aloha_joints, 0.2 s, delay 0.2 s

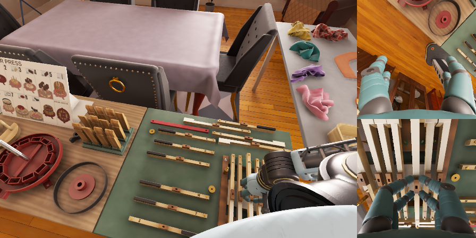R joints 58 100 -122 140 37 -51 6, 166 -329 93, -2 0 -100, 60 80 -1, 7, tips 18 -12 131, 19 12 131, -19 12 131, -19 -11 131. L joints 114 98 -99 124 -85 104 -64, 339 407 371, 0 0 -100, 0 -100 0, 112, tips 19 66 131, 19 -66 131, -19 -66 131, -19 66 131. Torso joints 837. Base. Camera 120 -31 730, 56 -25 -79, -41 -91 0
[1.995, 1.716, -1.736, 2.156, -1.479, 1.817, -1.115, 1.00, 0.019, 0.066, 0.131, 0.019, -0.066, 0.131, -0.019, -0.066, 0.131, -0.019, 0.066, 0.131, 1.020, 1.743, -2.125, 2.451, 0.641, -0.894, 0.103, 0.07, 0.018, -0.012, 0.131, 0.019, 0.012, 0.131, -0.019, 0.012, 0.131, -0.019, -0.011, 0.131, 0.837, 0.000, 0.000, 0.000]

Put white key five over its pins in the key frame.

[1.995, 1.716, -1.736, 2.156, -1.479, 1.817, -1.114, 1.00, 0.019, 0.066, 0.131, 0.019, -0.066, 0.131, -0.019, -0.066, 0.131, -0.019, 0.066, 0.131, 1.016, 1.725, -2.134, 2.436, 0.630, -0.885, 0.126, 0.00, 0.018, -0.008, 0.129, 0.020, 0.005, 0.128, -0.018, 0.005, 0.129, -0.018, -0.005, 0.129, 0.837, 0.000, 0.000, 0.000]
